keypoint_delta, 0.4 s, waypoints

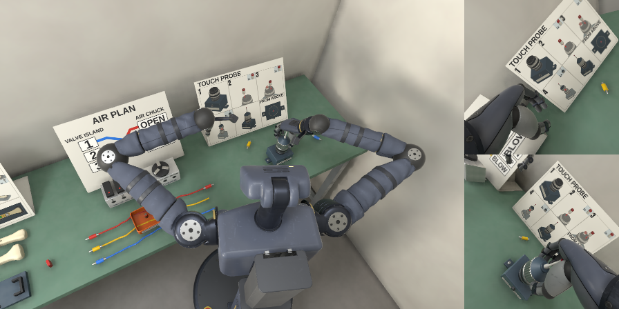R 274 1043 752, 0 100 0, -69 0 72, 52, tips 14 13 125, 21 80 126, 4 80 126, -13 77 122, -28 79 110. L -44 978 746, 0 100 0, 9 0 -100, 23, tips 15 -28 124, 23 -65 126, 6 -66 126, -10 -41 66, -21 -39 60. Base. Camera 1170, 5 84 54, 100 -5 0

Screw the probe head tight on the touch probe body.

R499501500456499497546499502t502524496i500487498m500493498r500499500l500498499 L500500500500500504501500495t500500500i500500500m500500500r500500500l500500500 B500500500
